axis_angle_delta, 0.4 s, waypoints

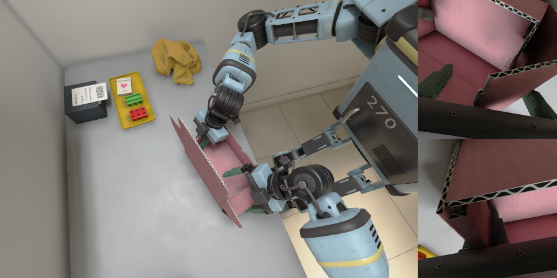R 542 -206 22, 44 12 -89, -25 97 1, 13. L 492 -8 85, 55 -23 -80, -23 88 -41, 108. Base. Camera 629 43 646, -18 -38 -91, -94 34 5

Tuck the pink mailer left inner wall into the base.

right position: 0.0 -0.1 -0.8; rotation: 0.02 -0.97 -0.23 0.7
left position: 0.1 0.2 1.0; rotation: -1.00 -0.07 -0.07 10.9; gripper: 10.8
base: 0.0 0.0 0.0
